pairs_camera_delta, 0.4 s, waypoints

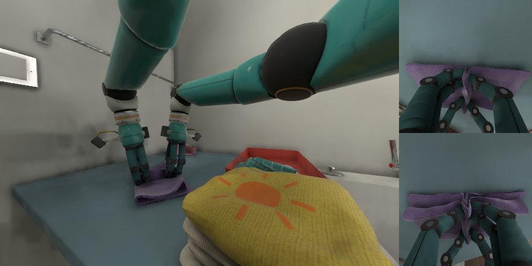R -88 116 401, -14 99 -7, 49 1 -87, 5, tips 0 -9 145, 12 16 145, -12 10 147. L -156 120 359, 18 98 11, -47 -1 88, 5, tips 0 13 145, 12 -10 145, -12 -8 146. Base. Head -3 3. Camera 159, 0 -100 -5

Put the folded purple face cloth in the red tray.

R: position x=+1 y=-5 z=+1 rotation rx=+0.1 ry=+0.2 rz=-0.1 grip=-5 thumb thumb_x=+0 thumb_y=+27 thumb_z=-17 index index_x=+0 index_y=-19 index_z=-7 middle middle_x=+0 middle_y=-25 middle_z=-13 | L: position x=-1 y=-6 z=+0 rotation rx=+0.0 ry=-0.5 rz=+0.0 grip=-5 thumb thumb_x=+0 thumb_y=-28 thumb_z=-16 index index_x=+0 index_y=+20 index_z=-10 middle middle_x=+0 middle_y=+24 middle_z=-12 | head pan=+0.1 tilt=+0.1
